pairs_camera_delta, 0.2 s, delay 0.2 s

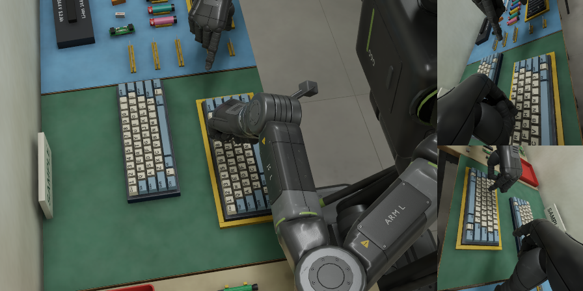R -1 -209 1360, 1 58 82, -35 77 -54, 72, tips 15 -12 123, 15 106 124, 7 43 74, -9 40 66, -21 39 59. L 37 -11 1276, 1 58 82, 64 63 -45, 0, tips 21 -44 80, 17 -49 125, 6 -44 74, -10 -40 66, -23 -39 60. Base. Camera 1115, -1 -58 -82

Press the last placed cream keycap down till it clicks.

R: position x=+1 y=+1 z=-2 rotation rx=+0.0 ry=+0.0 rz=+0.0 grip=-1 thumb thumb_x=+0 thumb_y=+0 thumb_z=+1 index index_x=+0 index_y=-1 index_z=+0 middle middle_x=+0 middle_y=+0 middle_z=+0 ring ring_x=+0 ring_y=+0 ring_z=+0 little little_x=+0 little_y=+0 little_z=+0 | L: position x=+21 y=+81 z=-114 rotation rx=+0.2 ry=+0.1 rz=+0.0 thumb thumb_x=+0 thumb_y=+0 thumb_z=+0 index index_x=+0 index_y=+1 index_z=+0 middle middle_x=+0 middle_y=+0 middle_z=+0 ring ring_x=+0 ring_y=+0 ring_z=+0 little little_x=+0 little_y=+0 little_z=+0 | base forward=+0 left=+0 turn_left=+0.0
